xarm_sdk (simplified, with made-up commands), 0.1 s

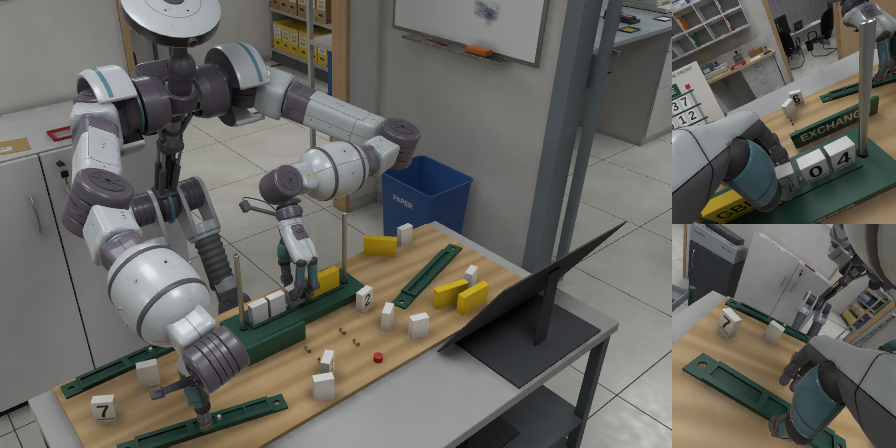R 827 -351 63, -2 0 -100, -97 23 2, 48, tips 21 24 153, 30 92 154, 6 92 155. L 639 -11 83, 2 -17 -99, -100 -3 -1, 14, tips 21 -40 153, 30 -74 154, 6 -75 153. Base. Camera 1683 -666 988, -69 52 -51, 60 80 0
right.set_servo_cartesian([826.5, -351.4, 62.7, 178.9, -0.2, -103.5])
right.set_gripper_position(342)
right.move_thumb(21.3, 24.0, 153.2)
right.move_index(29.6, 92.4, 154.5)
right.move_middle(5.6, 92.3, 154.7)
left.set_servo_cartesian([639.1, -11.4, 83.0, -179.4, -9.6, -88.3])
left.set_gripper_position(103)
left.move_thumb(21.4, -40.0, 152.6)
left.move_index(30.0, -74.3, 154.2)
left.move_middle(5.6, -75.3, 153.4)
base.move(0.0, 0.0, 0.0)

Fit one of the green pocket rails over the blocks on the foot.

right.set_servo_cartesian([826.2, -350.8, 63.4, 178.9, -0.2, -103.5])
right.set_gripper_position(343)
right.move_thumb(21.4, 24.5, 153.1)
right.move_index(29.6, 92.8, 154.3)
right.move_middle(5.6, 92.4, 154.7)
left.set_servo_cartesian([638.1, -7.8, 80.4, -179.5, -13.2, -88.4])
left.set_gripper_position(0)
left.move_thumb(23.7, -60.2, 146.1)
left.move_index(29.2, -60.8, 149.3)
left.move_middle(6.0, -69.0, 151.4)
base.move(-0.1, 0.0, 0.0)
